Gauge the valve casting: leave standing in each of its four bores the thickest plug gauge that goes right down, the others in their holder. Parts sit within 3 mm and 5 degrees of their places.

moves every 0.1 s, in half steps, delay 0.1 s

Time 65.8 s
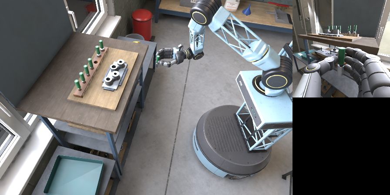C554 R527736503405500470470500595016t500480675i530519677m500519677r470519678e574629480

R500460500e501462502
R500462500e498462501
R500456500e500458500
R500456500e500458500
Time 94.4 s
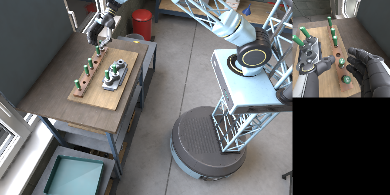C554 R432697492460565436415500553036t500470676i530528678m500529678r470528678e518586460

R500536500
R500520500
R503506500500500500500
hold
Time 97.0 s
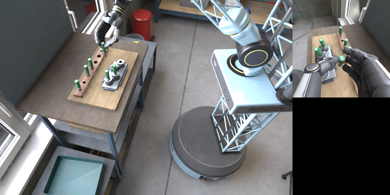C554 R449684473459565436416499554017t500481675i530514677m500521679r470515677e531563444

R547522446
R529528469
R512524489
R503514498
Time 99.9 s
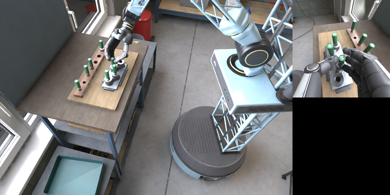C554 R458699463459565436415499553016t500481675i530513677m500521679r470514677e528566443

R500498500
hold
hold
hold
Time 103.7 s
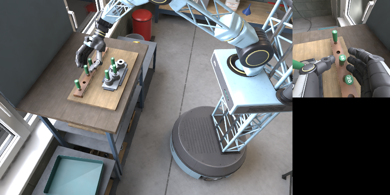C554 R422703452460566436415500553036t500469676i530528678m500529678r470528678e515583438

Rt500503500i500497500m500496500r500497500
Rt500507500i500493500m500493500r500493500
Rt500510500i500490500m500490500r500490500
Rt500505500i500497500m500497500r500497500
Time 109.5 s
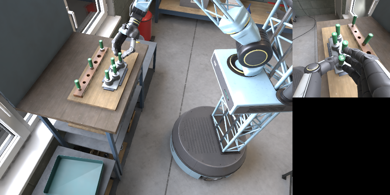C554 R467699474460566436415499553016t500481675i530515677m500520679r470514677e529566450

hold
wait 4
R502498499t500503499m500496499
R502496499t500499500m500500501
R500492500i500501500m500501500r500501500
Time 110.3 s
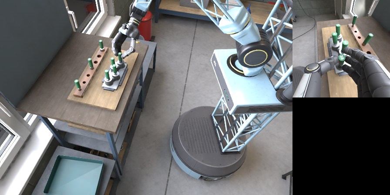C554 R467699474460566436415499553017t500481676i530515677m500521679r470514677e529566450

R500488500t500499500
R500480500t500499500i500502500m500501499r500502500
R500468500t500498500i500503500m500502499r500503500
R502446503t500494500i500507500m500505499r500507500
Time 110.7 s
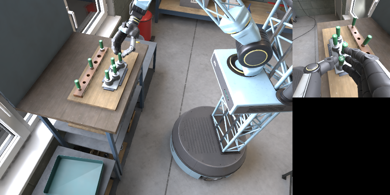C554 R467696474460566436415499553020t500479676i530516677m500522679r470515677e530565449

R507428510t500491500i500510501m500507500r500511501
R516420525t500489500i500513501m500509500r500514501
R524424540t500488500i500514501m500510500r500514501
R529434550t500487500i500514501m500511500r500514501
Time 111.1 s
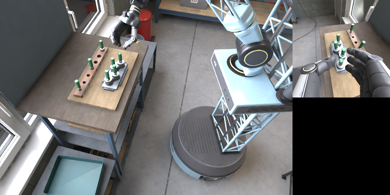C554 R470678479460566437415499553039t500469676i530529678m500531678r470529678e540555448

R533446552t500489500i500511500m500510500r500511500
R527460544t500492500m500506500
R520474530i500504500r500504500
R509488516
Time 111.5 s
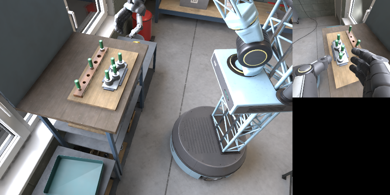C554 R476670488460566436415499553058t500459676i530539678m500540678r470539678e544552450

R502496503
hold
hold
hold
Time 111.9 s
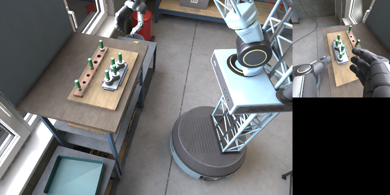C554 R477669488460566436415499553059t500458676i530540678m500540678r470540678e545552451

hold
hold
hold
hold
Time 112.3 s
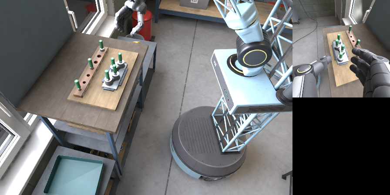C554 R477669489460566436415499553059t500458676i530540678m500540678r470540678e545552451

hold
hold
hold
hold
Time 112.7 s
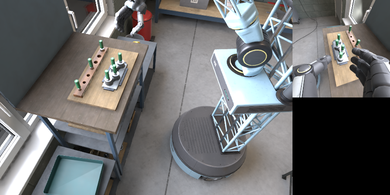C554 R477669489460566436415499553059t500458676i530540678m500540678r470540678e545552451

done
